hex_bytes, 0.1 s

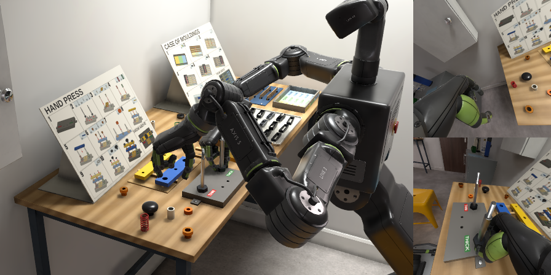R 60 792 1448, 24 91 -33, -81 1 -58, 12, tips 14 28 124, 15 66 125, 7 44 63, -10 41 57, -22 41 52. L -64 597 1055, 0 100 1, 99 0 -10, 26, tips 15 -18 124, 15 -75 125, 6 -43 74, -10 -40 66, -22 -39 60. Base. Camera 828, 1 43 90, 100 -2 0

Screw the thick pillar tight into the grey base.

7FE7F880177F809905FFF800800800800800800800800800800800800800800800800800800800800800BAA800800800800800800800800800800800800800800800800800800
